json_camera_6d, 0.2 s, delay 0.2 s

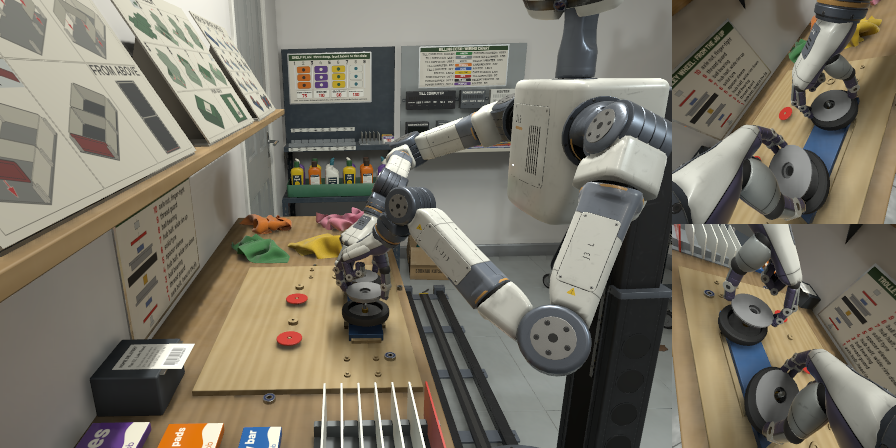R 61 117 1137, 2 95 30, -79 20 -58, 74, tips 15 4 124, 23 92 126, 6 92 125, -11 43 56, -22 42 51. L 61 134 985, 3 95 30, 84 14 -52, 74, tips 15 -3 125, 24 -92 125, 6 -92 125, -11 -42 56, -22 -42 51. Base. Camera 522, -2 -96 -29
{"right": {"position": [0.061, 0.117, 1.137], "rotation": [0.609, 0.226, -0.760, -0.793, 0.200, -0.576], "gripper": 0.074, "thumb": [0.015, 0.004, 0.124], "index": [0.023, 0.092, 0.126], "middle": [0.006, 0.092, 0.125], "ring": [-0.011, 0.043, 0.056], "little": [-0.022, 0.042, 0.051]}, "left": {"position": [0.061, 0.134, 0.985], "rotation": [0.541, -0.264, 0.799, 0.841, 0.136, -0.524], "gripper": 0.074, "thumb": [0.015, -0.003, 0.125], "index": [0.024, -0.092, 0.125], "middle": [0.006, -0.092, 0.125], "ring": [-0.011, -0.042, 0.056], "little": [-0.022, -0.042, 0.051]}, "base": [0.000, 0.000, 0.000]}

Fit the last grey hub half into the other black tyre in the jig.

{"right": {"position": [0.061, 0.118, 1.138], "rotation": [0.581, 0.233, -0.780, -0.813, 0.192, -0.549], "gripper": 0.059, "thumb": [0.015, 0.007, 0.124], "index": [0.023, 0.091, 0.126], "middle": [0.006, 0.090, 0.125], "ring": [-0.011, 0.044, 0.055], "little": [-0.021, 0.041, 0.051]}, "left": {"position": [0.060, 0.144, 0.987], "rotation": [0.541, -0.246, 0.804, 0.841, 0.136, -0.524], "gripper": 0.059, "thumb": [0.015, -0.014, 0.125], "index": [0.024, -0.087, 0.126], "middle": [0.006, -0.086, 0.124], "ring": [-0.011, -0.042, 0.056], "little": [-0.022, -0.042, 0.051]}, "base": [0.000, 0.000, 0.000]}
